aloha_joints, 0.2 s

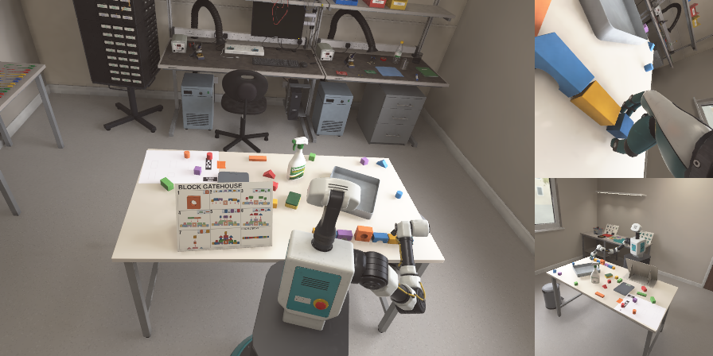R joints 22 41 102 29 -74 -10, 540 -468 20, 6 -33 -94, 98 19 0, 51, tips 15 14 125, 24 80 125, 6 80 125, -10 40 63, -21 39 58. Torso joints 230. Base. Camera -709 110 1256, 77 9 -63, 19 -98 10
[0.384, 0.712, 1.786, 0.500, -1.298, -0.172, 0.53, 0.015, 0.014, 0.125, 0.024, 0.080, 0.125, 0.006, 0.080, 0.125, -0.010, 0.040, 0.063, -0.021, 0.039, 0.058, 0.230, 0.000, 0.000, 0.000]

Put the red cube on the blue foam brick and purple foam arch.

[0.407, 0.730, 1.808, 0.521, -1.337, -0.166, 0.53, 0.015, 0.014, 0.125, 0.024, 0.080, 0.125, 0.006, 0.081, 0.125, -0.010, 0.040, 0.065, -0.021, 0.039, 0.060, 0.230, 0.000, 0.000, 0.000]
